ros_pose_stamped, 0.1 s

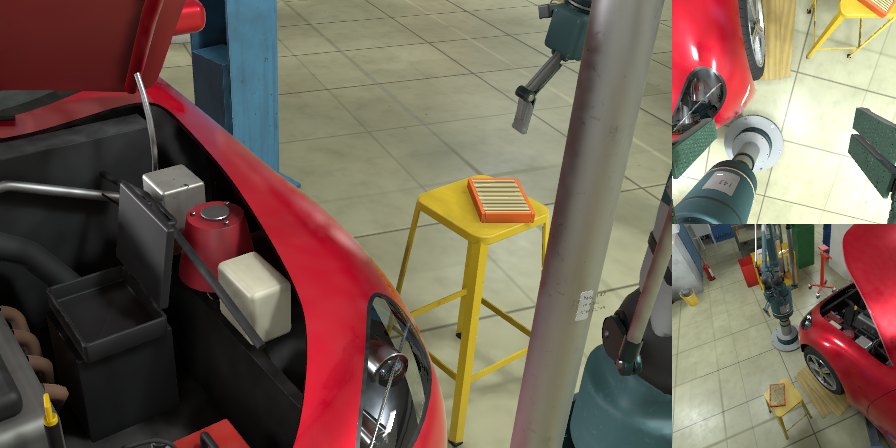R 554 -175 1139, 13 6 -99, 23 -97 -2, 164. Camera -524 641 1679, 81 -31 -51, -34 -94 2
pose: {position: {x: 0.5544, y: -0.1752, z: 1.1385}, orientation: {x: -0.991, y: -0.114, z: -0.070, w: 0.020}}
gripper: {position: 0.1639}

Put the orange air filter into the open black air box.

idle: true
